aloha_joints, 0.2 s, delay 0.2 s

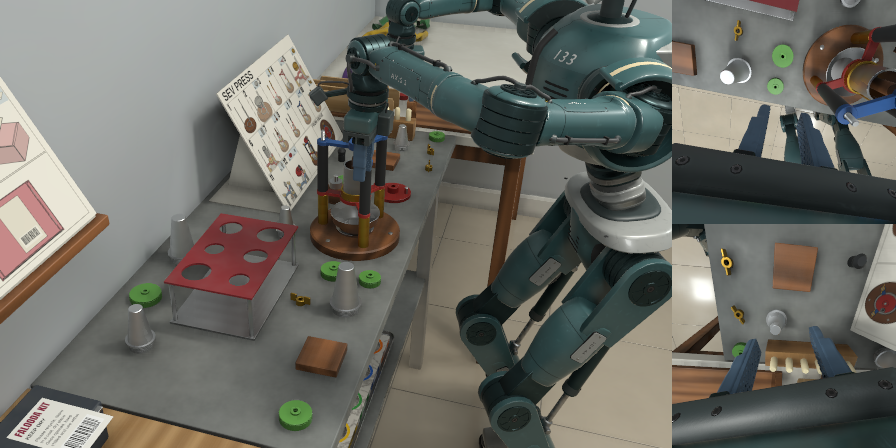R joints 86 90 -86 120 90 -90 -57, 341 -408 154, 0 0 -100, 100 -5 0, 56. L joints 106 33 -97 95 102 -89 40, 478 127 232, 3 -1 -100, -37 -93 0, 32. Torso joints 386. Base. Camera 598 1271 828, -5 -85 -53, -100 6 1
[1.848, 0.583, -1.694, 1.665, 1.782, -1.556, 0.691, 0.29, 1.504, 1.570, -1.499, 2.092, 1.568, -1.574, -0.997, 0.51, 0.386, 0.000, 0.000, 0.000]

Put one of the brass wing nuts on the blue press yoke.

[1.704, 0.654, -1.754, 1.591, 1.617, -1.348, 0.429, 0.29, 1.441, 1.681, -1.524, 2.217, 1.534, -1.494, -0.441, 0.51, 0.385, 0.000, 0.000, 0.000]
